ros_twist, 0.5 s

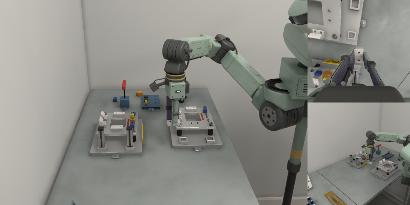R 599 64 126, 1 1 -100, -29 96 0, 23. Base. Camera 537 1150 669, 11 -91 -40, -99 -12 -1

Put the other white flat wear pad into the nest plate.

twist: {linear: {x: -0.117, y: -0.176, z: -0.020}, angular: {x: 0.00, y: 0.00, z: -0.22}}
gripper: {position: 0.000}
cmd_vel: {linear: {x: 0.000, y: 0.000}, angular: {z: 0.000}}
